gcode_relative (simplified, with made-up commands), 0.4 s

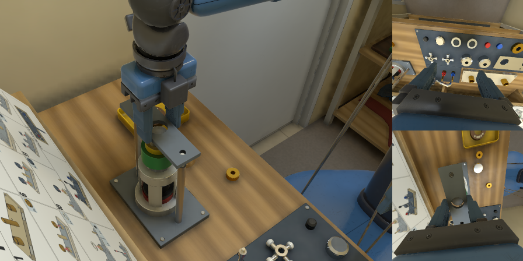R 686 -108 208, 0 0 -100, -100 -10 0, 43. L 467 221 184, 28 0 -96, 0 100 0, 94. Base. Camera 916 297 703, -41 -54 -73, -84 54 6

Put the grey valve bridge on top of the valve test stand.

T1 G91 G1 X-0.4 Y-0.5 Z-6.5 A0.1 B0.1 C0.2 S31.2
